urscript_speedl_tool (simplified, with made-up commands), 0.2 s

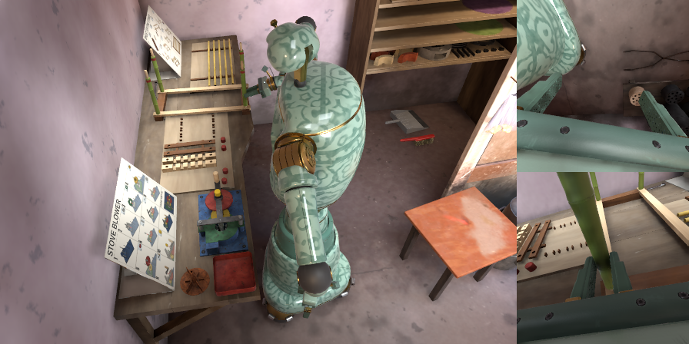R -108 1104 1565, -94 33 -6, -6 0 100, 21. L 128 1384 617, -5 100 5, -20 4 -98, 110. Base. Camera 2020, -3 73 68, 100 4 0

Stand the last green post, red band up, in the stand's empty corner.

right: speedl(in_tool([-0.039, 0.000, 0.015, 0.00, 0.00, 0.00]), a=5)
right: rq_move(255)
left: speedl(in_tool([0.000, 0.000, 0.000, 0.00, 0.00, 0.00]), a=5)
left: rq_move(0)
set_base([0.000, 0.000, 0.00])
